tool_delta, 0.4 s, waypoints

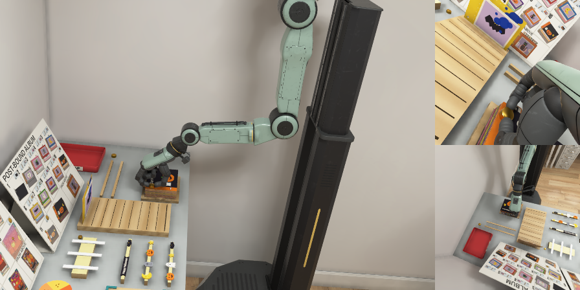R -127 1022 1582, -2 100 -1, -100 -2 -7, 7, tips 22 37 128, 24 73 130, 8 54 76, -14 52 67. Base. Camera 1071, 6 46 89, 99 -12 0

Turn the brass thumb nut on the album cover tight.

R500499500500499535493t501504498i500494497m500500500r500500500 B500500500
